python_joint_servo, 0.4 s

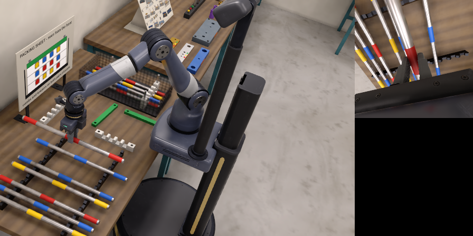R joints -51 45 69 0 66 51, 395 418 1019, 0 0 -100, 1 -100 0, 19. Torso joints 573. Base. Camera -166 1386 2137, 14 -76 -64, -91 -35 21
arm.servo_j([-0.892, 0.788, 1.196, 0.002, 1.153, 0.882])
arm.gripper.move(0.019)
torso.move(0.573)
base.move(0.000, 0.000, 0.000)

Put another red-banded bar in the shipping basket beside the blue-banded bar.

arm.servo_j([-0.748, 0.602, 1.476, 0.002, 1.061, 0.745])
arm.gripper.move(0.000)
